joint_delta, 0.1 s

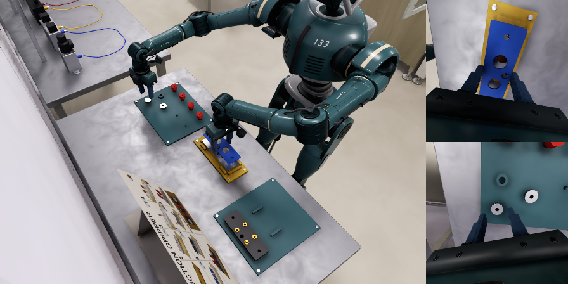R joints 57 49 -51 64 -114 92 -11, 538 -431 63, 0 0 -100, -32 95 0, 43. L joints 91 10 -108 86 -88 72 -15, 446 -12 73, 0 -1 -100, 100 -2 0, 55. Torso joints 451. Base. Camera 911 584 1035, -36 -51 -78, -82 58 0

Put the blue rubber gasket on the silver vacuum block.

L498502500490500500488490 B500500500
